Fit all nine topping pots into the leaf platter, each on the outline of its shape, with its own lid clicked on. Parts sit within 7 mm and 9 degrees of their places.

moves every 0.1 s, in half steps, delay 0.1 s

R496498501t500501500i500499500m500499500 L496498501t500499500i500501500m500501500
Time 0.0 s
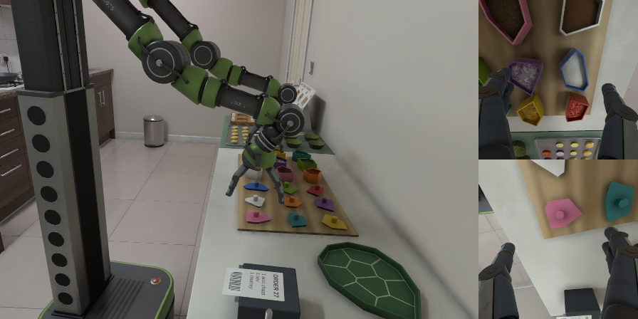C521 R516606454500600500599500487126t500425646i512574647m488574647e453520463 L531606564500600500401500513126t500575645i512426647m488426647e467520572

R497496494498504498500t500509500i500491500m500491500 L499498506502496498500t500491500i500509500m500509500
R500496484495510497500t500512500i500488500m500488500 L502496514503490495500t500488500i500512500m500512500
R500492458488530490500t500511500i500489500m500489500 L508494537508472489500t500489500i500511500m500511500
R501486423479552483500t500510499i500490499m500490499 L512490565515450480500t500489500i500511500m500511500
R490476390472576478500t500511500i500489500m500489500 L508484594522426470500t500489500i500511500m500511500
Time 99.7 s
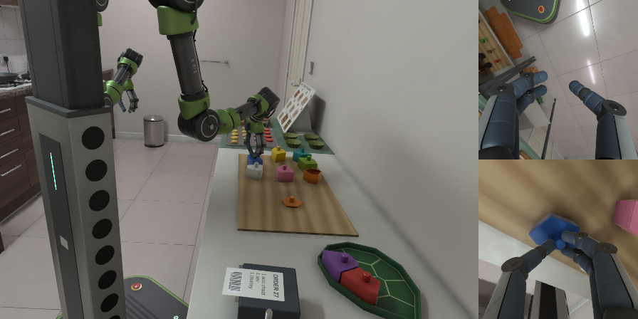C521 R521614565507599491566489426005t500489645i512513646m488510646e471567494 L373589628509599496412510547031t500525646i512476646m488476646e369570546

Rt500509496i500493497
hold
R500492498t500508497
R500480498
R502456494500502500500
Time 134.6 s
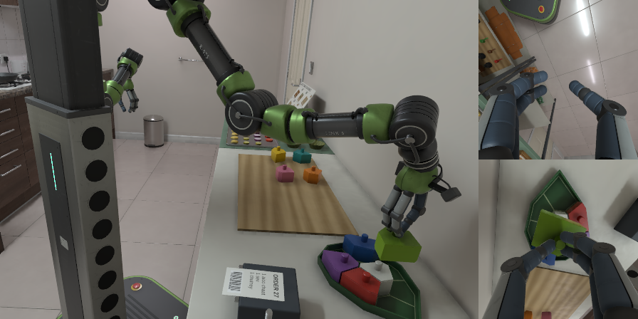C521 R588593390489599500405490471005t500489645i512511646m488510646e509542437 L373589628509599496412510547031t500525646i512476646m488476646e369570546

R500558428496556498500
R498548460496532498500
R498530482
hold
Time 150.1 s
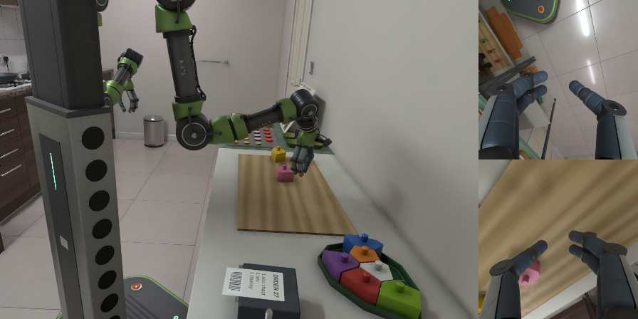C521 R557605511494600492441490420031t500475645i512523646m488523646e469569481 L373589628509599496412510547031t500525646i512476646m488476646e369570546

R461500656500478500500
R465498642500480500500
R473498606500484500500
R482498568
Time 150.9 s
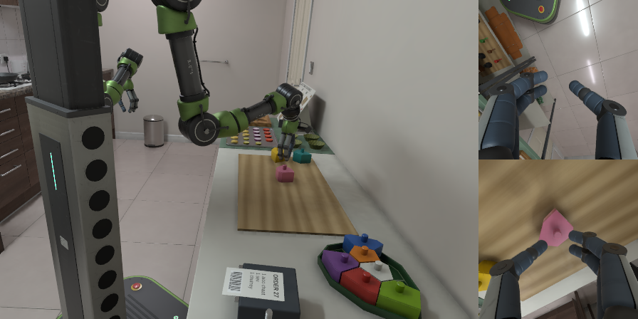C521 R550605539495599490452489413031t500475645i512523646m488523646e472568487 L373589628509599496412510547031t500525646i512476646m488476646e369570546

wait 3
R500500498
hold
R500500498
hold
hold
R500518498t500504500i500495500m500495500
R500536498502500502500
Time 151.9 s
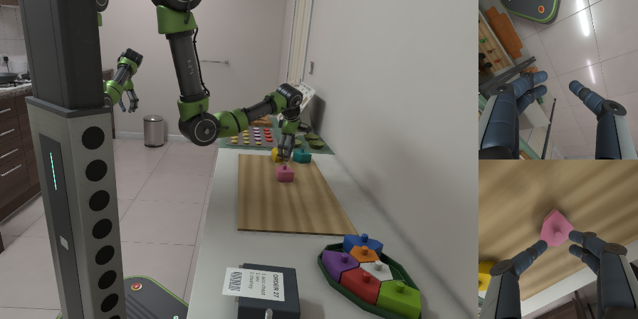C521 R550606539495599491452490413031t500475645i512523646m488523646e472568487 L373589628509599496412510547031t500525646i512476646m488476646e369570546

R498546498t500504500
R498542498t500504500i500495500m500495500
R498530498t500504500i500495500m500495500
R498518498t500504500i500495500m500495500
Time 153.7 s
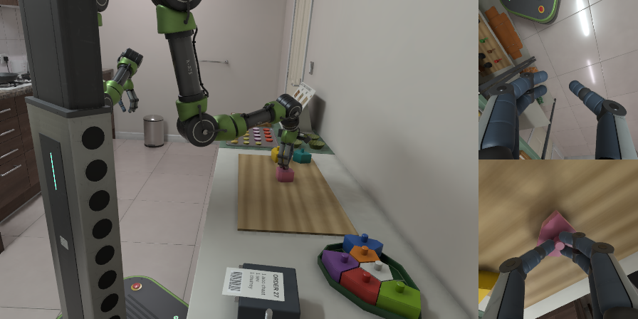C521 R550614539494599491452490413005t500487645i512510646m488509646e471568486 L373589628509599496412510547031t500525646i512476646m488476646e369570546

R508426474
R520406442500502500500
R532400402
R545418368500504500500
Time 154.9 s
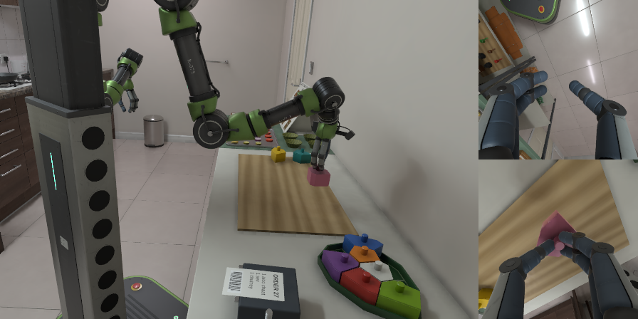C521 R571594482493600493447490416005t500487645i512510646m488509646e485565475 L373589628510599496412510547031t500525646i512476646m488476646e369570546

R557498336500506500500
R555498336500506500500
R555498336500506500500
R555498336500506500500
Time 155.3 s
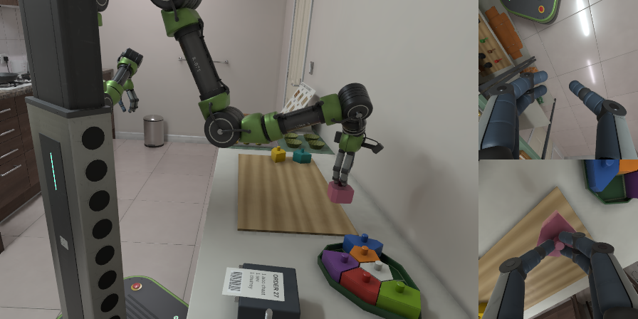C521 R581594455492600494444491418005t500487645i512510646m488509646e497559465 L373589628509599496412510547031t500525645i512476646m488476646e369570546

R555496336498506500500
R555496338498506500500
R553496340
R547498360500504500500
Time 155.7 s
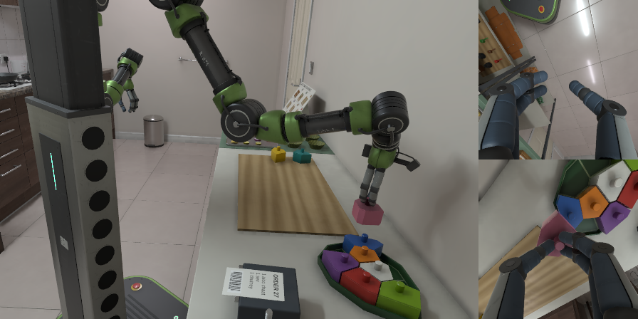C521 R591594428491599495441490420005t500487645i512510646m488509646e510548451 L373589628509599496412510547031t500525646i512476646m488476646e369570546

R535500388
R522512426500504498500
R510530460
R502538484
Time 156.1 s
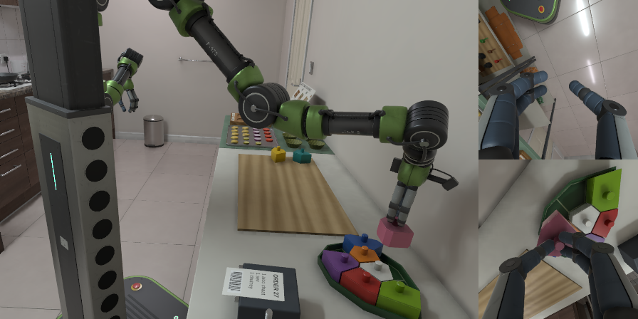C521 R597596410490599496440491421005t500487645i512510646m488509646e517538442 L373589628509599496412510547031t500525645i512476646m488476646e369570546

R500534496
R498524500
hold
hold
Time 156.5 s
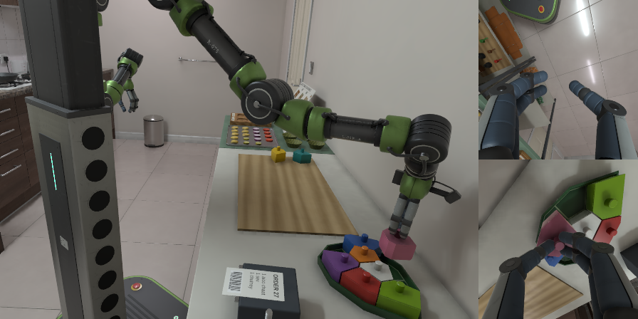C521 R597602409491599495439491421005t500487645i512510646m488509646e517537441 L373589628509599496412510547031t500525646i512476646m488476646e369570546

hold
hold
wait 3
R496494502
hold
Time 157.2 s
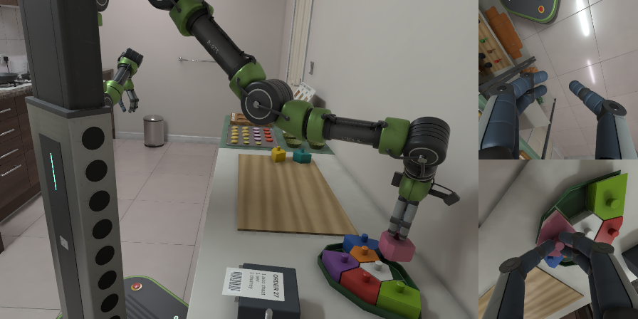C521 R597602409491599495439491421005t500487645i512510646m488509646e517538441 L373589628509599496412510547031t500525645i512476646m488476646e369570546

hold
hold
hold
R496506502498496500500
R494516504496494500500
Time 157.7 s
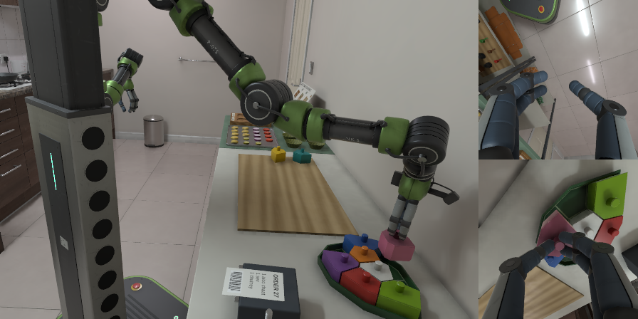C521 R597602409491599495439491421005t500487645i512510646m488509646e517538442 L373589628509599496412510547031t500525645i512476646m488476646e369570546

R494526506496494500500
R494532504
R496540502
R496544500
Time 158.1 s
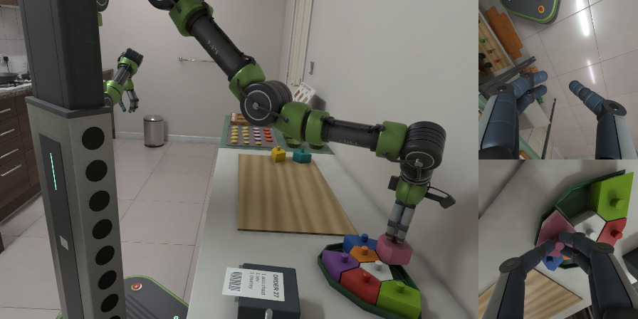C521 R596607410491599493442489420005t500487645i512510646m488509646e517538442 L373589628509599496412510547031t500525646i512476646m488476646e369570546

R498542500
R496536500
R496528500
R496518500
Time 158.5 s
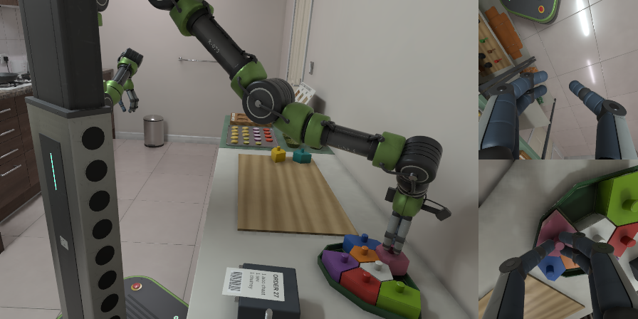C521 R596614410491599493442489419005t500487645i512510646m488509646e518537441 L373589628509599496412510547031t500525646i512476646m488476646e369570546

R498508498
hold
hold
hold
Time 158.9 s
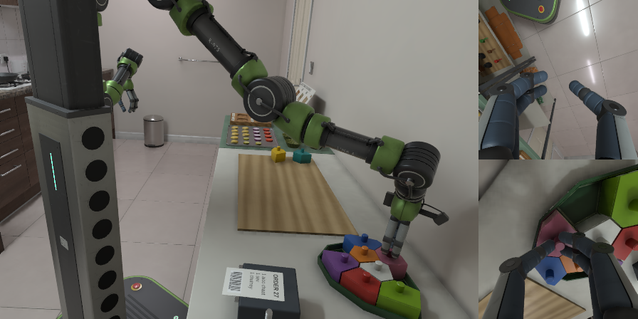C521 R596615410491599493442489419004t500488644i512509646m488509646e519536441 L373589628509599496412510547031t500525646i512476646m488476646e369570546

hold
R498504500t500506498i500496499m500495498
Rt500502500i500499500m500498500
R498506500t500499500i500501500m500501500
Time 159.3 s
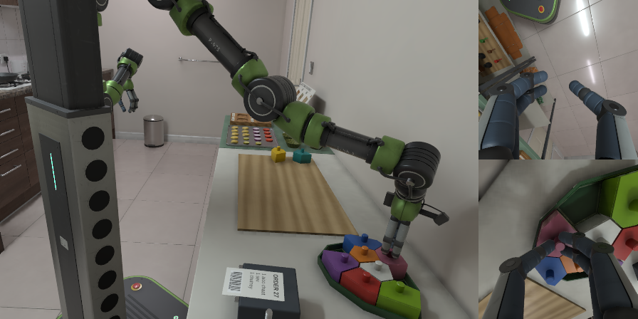C521 R596616410491599493442489419005t500488644i512510646m488510646e519536441 L373589628509599496412510547031t500525646i512476646m488476646e369570546

R498504498t500498500i500502500m500502500
R498494498t500496500i500503500m500503500
R498478500t500495500i500505500m500504500
R496452512500498500500t500489500i500513500m500513500
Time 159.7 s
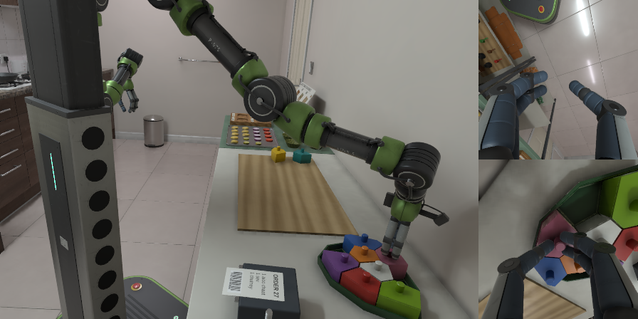C521 R596615410491599493442489419012t500484645i512513646m488513646e518536441 L373589628509599496412510547031t500525646i512476646m488476646e369570546

R490434530500496498500t500492501i500512500m500515500
R480442568498492498500i500508501m500511500
R469462606500490500500m500504500
R461482642500486500500t500499500m500499500
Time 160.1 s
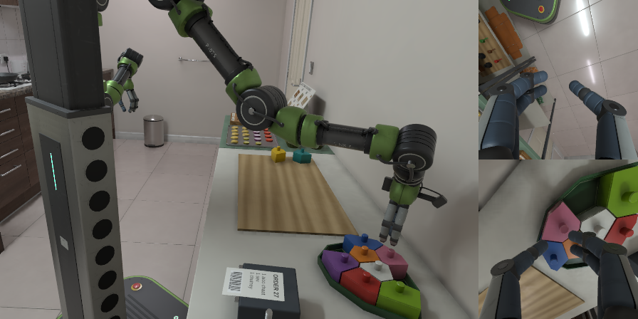C521 R594606419493599492445489417031t500476645i512523647m488526646e512545448 L373589628509599496412510547031t500525646i512476646m488476646e369570546

R457492660500484500500
R455498670500482500500
R453498672500482502500
R453500672500482502500
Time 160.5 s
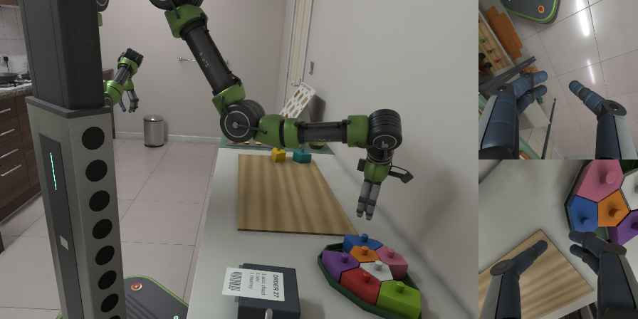C521 R588605446494599491453489413031t500476645i512523647m488524646e501557462 L373589628509599496412510547031t500525645i512476646m488476646e369570546

R453500672502484500500
R453500672502484500500
R453498672502484500500
R455498670502482500500
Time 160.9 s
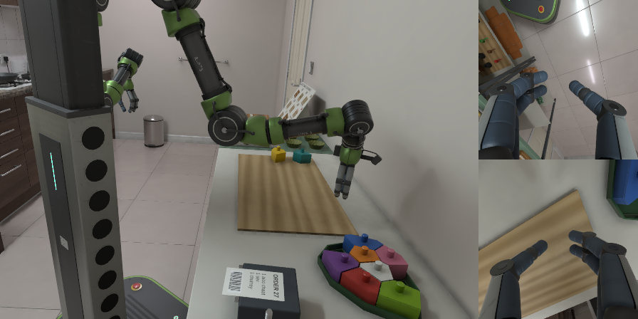C521 R581606474494599490461489409031t500475645i512523647m488524646e492562473 L373589628509599496412510547031t500525645i512476646m488476646e369570546

R455498670502482500500
R455498670502482500500
R455498670502482500500
R453500670502482500500
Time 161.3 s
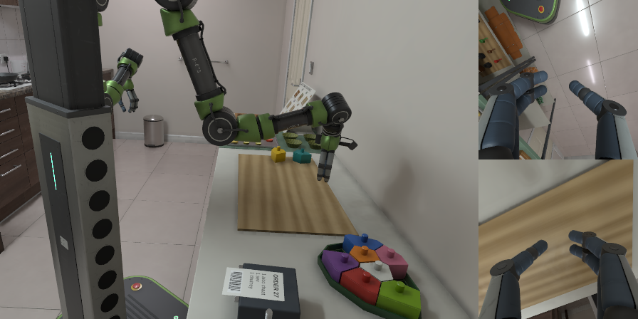C521 R574606503495599490471489405031t500475645i512523647m488524646e487564481 L373589628509599496412510547031t500525646i512476646m488476646e369570546

R455498670502484498500
R455498670502484498500
R455498670502484498500
R455498672502482500500
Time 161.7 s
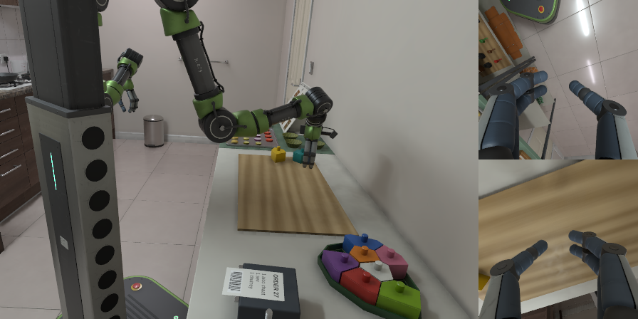C521 R566606531497599489480489403031t500475645i512523647m488524646e486564489 L373589628509599496412510547031t500525646i512476646m488476646e369570546

R455498672502482500500
R455498670502482500500
R455498670502482500500
R455498670502482498500
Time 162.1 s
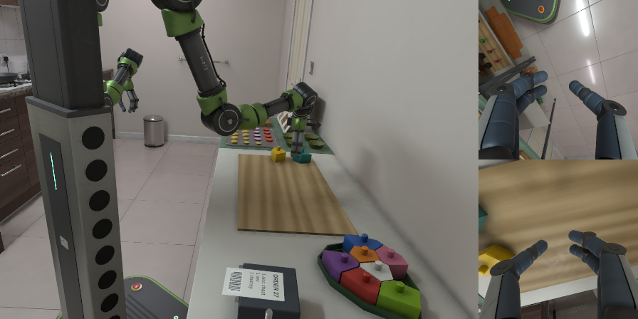C521 R559606560498599489490489401031t500475645i512523647m488524646e489561500 L373589628509599496412510547031t500525645i512476646m488476646e369570546

R455498668502482498500
R457498660502484498500
R463498642502486500500
R471498606502490500500
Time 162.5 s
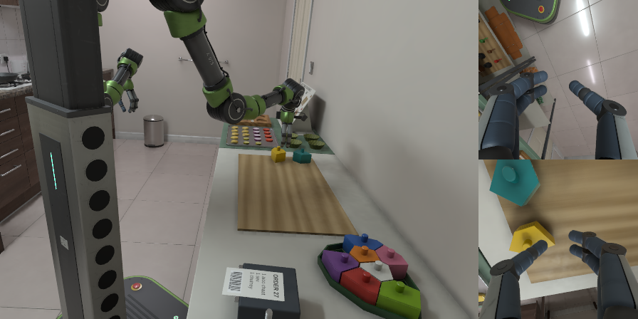C521 R553606587500599489500489401031t500475645i512523647m488524646e492554514 L373589628509599496412510547031t500525646i512476646m488476646e369570546

R482498568
R490498532502496500500
R496496512
hold
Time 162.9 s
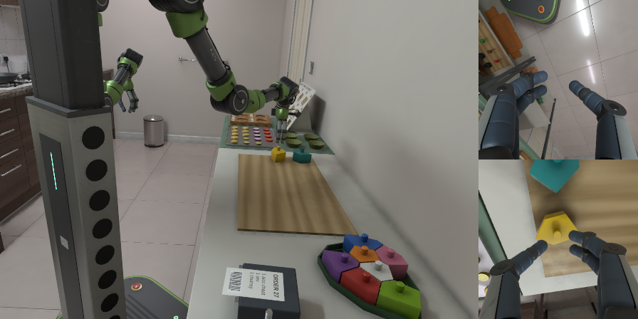C521 R550606596500599489503489401031t500475645i512523647m488524646e494551520 L373589628509599496412510547031t500525646i512476646m488476646e369570546

hold
hold
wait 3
R500500496
hold
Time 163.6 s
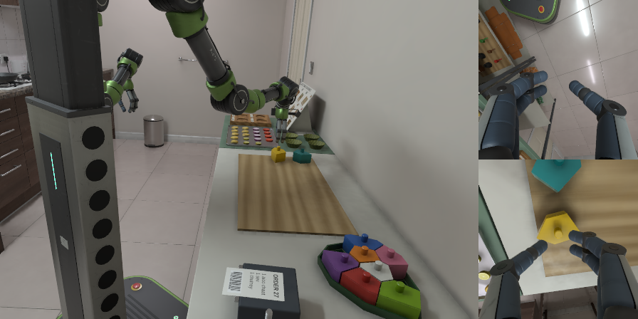C521 R550606596500599489503490401031t500475645i512523647m488524646e494551520 L373589628509599496412510547031t500525645i512476646m488476646e369570546

R500500496
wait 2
R500516498t500505500i500494499m500496500
R500534498500500498500
R500544498i500494500m500496500
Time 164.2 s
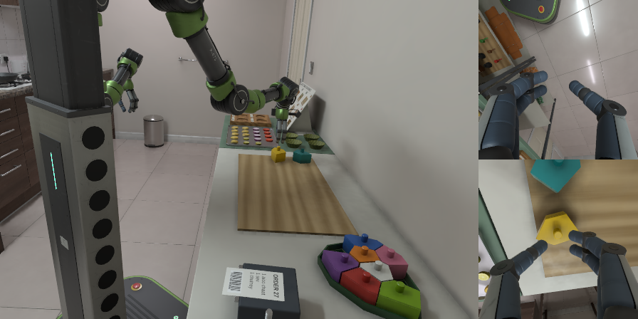C521 R551607596500599489503489401027t500477645i512521647m488522646e494551520 L373589628509599496412510547031t500525646i512476646m488476646e369570546

R500540498t500505500i500495500m500496500
R500528498t500504500i500496500m500496500
R500518498t500504500i500495500m500496500
Rt500505500i500495500m500496500
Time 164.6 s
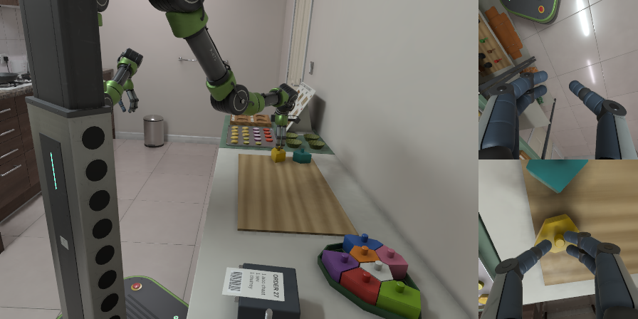C521 R551614596501599489503489401016t500483645i512515646m488518646e494551520 L373589628509599496412510547031t500525646i512476646m488476646e369570546

Ri500495500m500496500
Rt500505500i500495500m500496500
R498498498t500505500i500499500m500496500
Rt500499500m500496500
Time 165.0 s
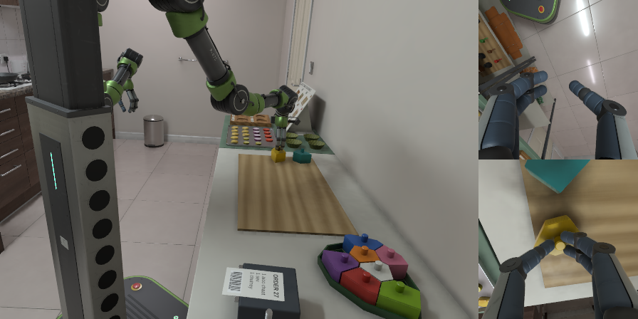C521 R551614596501599489503489401008t500487646i512512647m488513647e494551520 L373589628509599496412510547031t500525646i512476646m488476646e369570546

Rt500501499i500498499m500499500
Rt500505498i500494498m500498499
Rt500509496i500492497m500496498
Rt500510496i500492497m500495497
Rm500494498
R498492498m500494498
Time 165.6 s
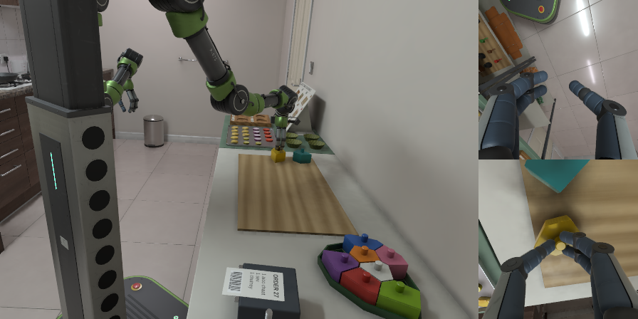C521 R551615596501599489503489401005t500489645i512510647m488512646e494551520 L373589628509599496412510547031t500525646i512476646m488476646e369570546

R498480498
R500456488500502500500
R502426472500504500500
R506406438500508500500t500506498i500494498m500495498
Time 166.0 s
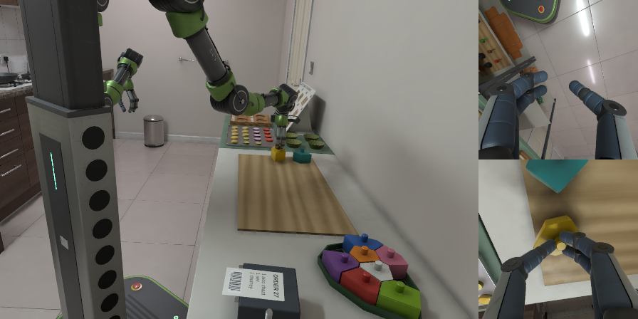C521 R551611595501599489503489401005t500489645i512510647m488512646e493552518 L373589628509599496412510547031t500525646i512476646m488476646e369570546

R509400400500512500500t500507498i500493498m500494498
R513418366500516502500t500508497i500492497
R515446344498520502500t500509496m500493497
R517474334498520502500
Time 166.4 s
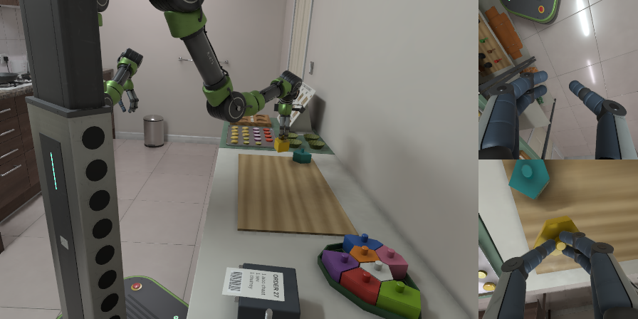C521 R553596579500600490496490401005t500489645i512510647m488512646e490558507 L373589628510599495412511547031t500525646i512476646m488476646e369570546

R515490330498522502500
R517496330498522500500
R515498330498522500500
R515500330498522500500
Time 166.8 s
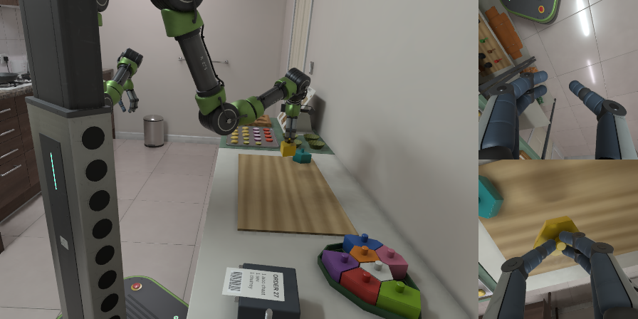C521 R556594552499600490483490402005t500489645i512510647m488512646e484564494 L373589628509599496412510547031t500525646i512476646m488476646e369570546

R515500330498520502500
R517500330498520502500
R517498330498522500500
R517498332500522500500
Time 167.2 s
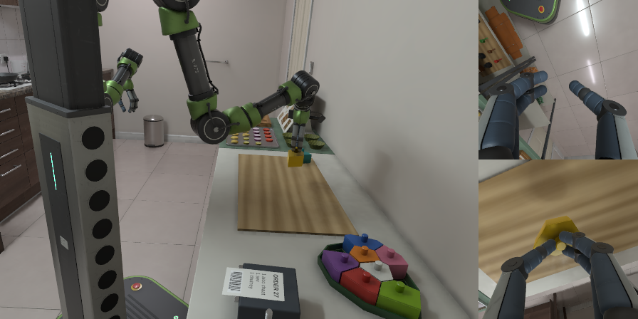C521 R558594524497599490472490405005t500489645i512510647m488512646e478567484 L373589628510599496412510547031t500525646i512476646m488476646e369570546

R515498330498522500500
R517498330498522500500
R517500330498522500500
R517500330498520500500
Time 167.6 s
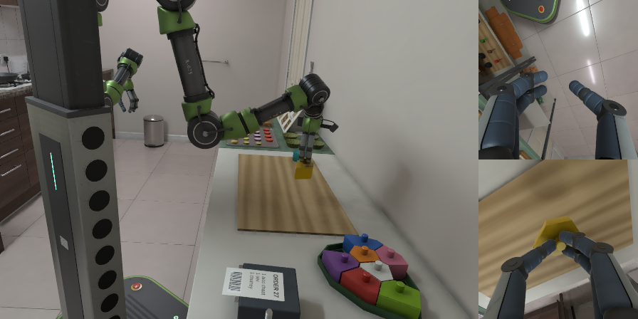C521 R561594496496600491460490409005t500489645i512510647m488512646e477567478 L373589628510599496412510547031t500525645i512476646m488476646e369570546

R515500330498520500500
R515498330498522500500
R515498330500522500500
R517498330500522500500
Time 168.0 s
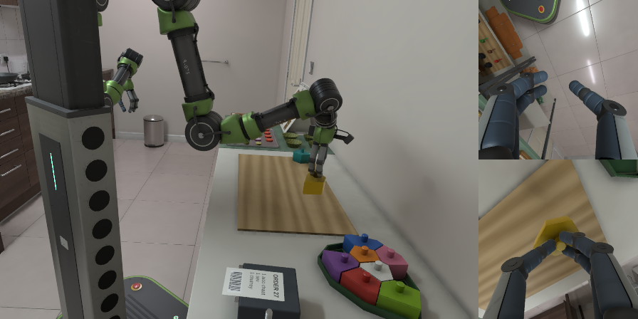C521 R564594468494600492449490414005t500489645i512510647m488512646e480566472 L373589628509599496412510547031t500525646i512476646m488476646e369570546

R517498330498520500500
R517496332498520500500
R515496336498520500500
R511498354498518500500
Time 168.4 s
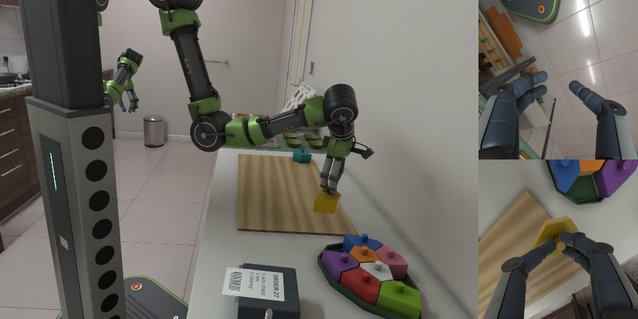C521 R567594440493600493439490421005t500489645i512510647m488512646e487563463 L373589628509599496412510547031t500525645i512476646m488476646e369570546

R509502384498516500500
R504514422
R502532458
R500538482
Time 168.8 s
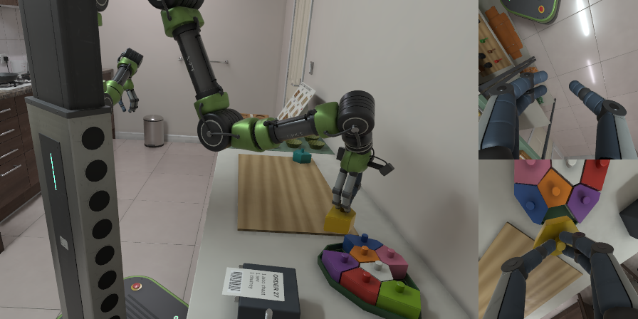C521 R569595422492599493433490426004t500489645i512510647m488512646e491560456 L373589628509599496412510547031t500525646i512476646m488476646e369570546

R498536494t500508497
R496524498
R496512500500502500500
hold
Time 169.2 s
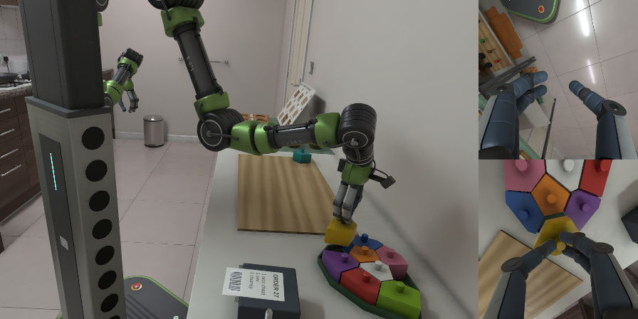C521 R569601421492599493433489427005t500489645i512510647m488512646e490561456 L373589628509599496412510547031t500525646i512476646m488476646e369570546

hold
hold
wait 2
R496496502
hold
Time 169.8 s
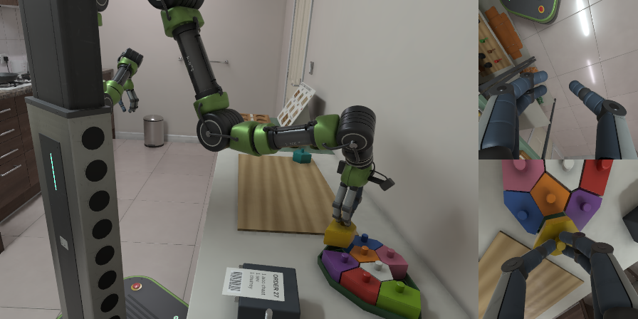C521 R569602421492599493432489427005t500489645i512510647m488512646e490561456 L373589628509599496412510547031t500525646i512476646m488476646e369570546

hold
hold
R496506500500496496500
R496516500500492492500
R496528500
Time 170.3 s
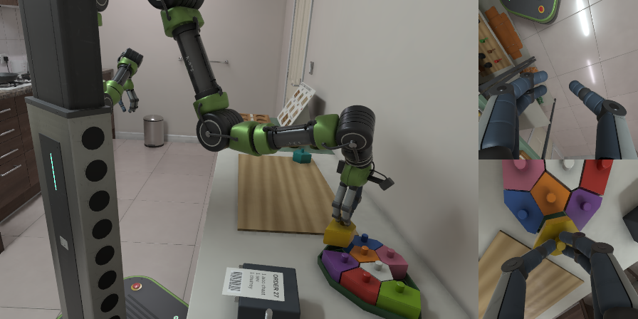C521 R569602421493600493433490426005t500489645i512510647m488512646e489561457 L373589628509599496412510547031t500525646i512476646m488476646e369570546

R498534500
R498540500
R498544500
R496544500
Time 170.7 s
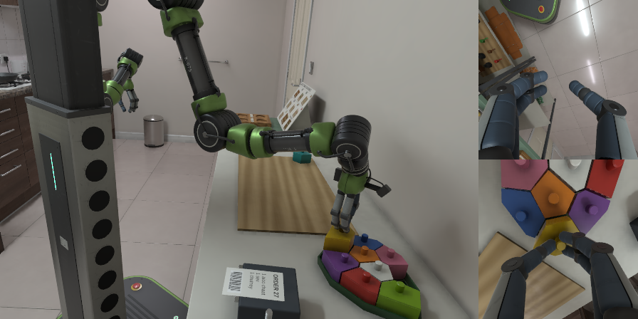C521 R569608421496600493435492425005t500489645i512510647m488512646e488562457 L373589628509599496412510547031t500525646i512476646m488476646e369570546

R496538500
R496528500
R498518500
hold
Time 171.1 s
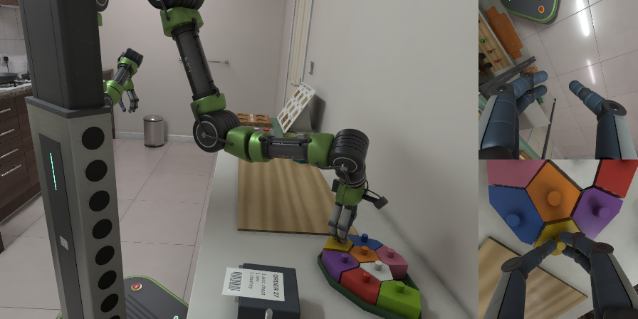C521 R569615421496600493435492425005t500489645i512510647m488512646e487562458 L373589628509599496412510547031t500525646i512476646m488476646e369570546

hold
hold
R496504502t500506498i500494498m500495498
Rt500502499i500498499m500498499
R496506500t500499500i500501500m500501500
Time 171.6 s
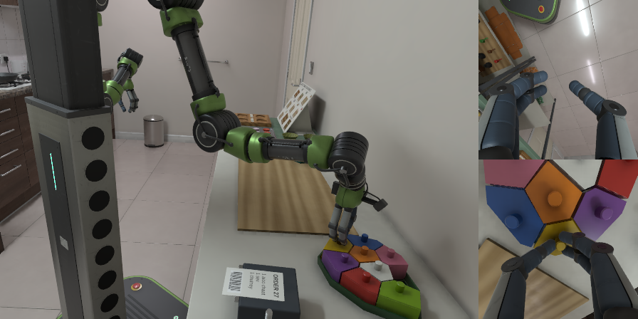C521 R569615421496600492435492425005t500489645i512510647m488512646e487562458 L373589628509599496412510547031t500525646i512476646m488476646e369570546

R496504500t500498500i500502500m500502500
R496494502t500497500i500503500m500503500
R496478504t500496500i500505500m500505500
R498452514t500488500i500514500m500513500
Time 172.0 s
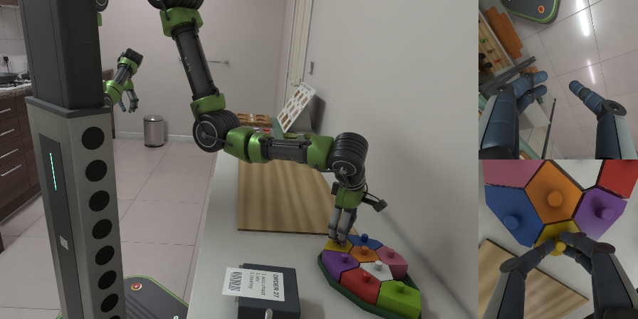C521 R569615421496600493435492425010t500486645i512512646m488514646e487562458 L373589628509599496412510547031t500525645i512476646m488476646e369570546

R500434528i500515500m500513501
R500442566500496500500t500492500m500506501
R501462604i500503500
R503482640500494500500i500498500
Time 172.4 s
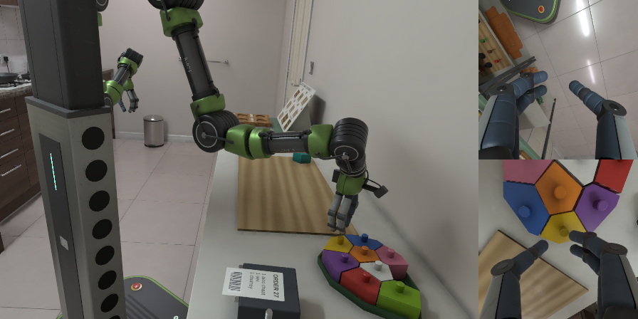C521 R570607428496600492435492424033t500476645i512526646m488525647e486563461 L373589628509599496412510547031t500525646i512476646m488476646e369570546

R505492660500494500500
R505498668502494500500
R505498670502494502500
R505498670502494500500
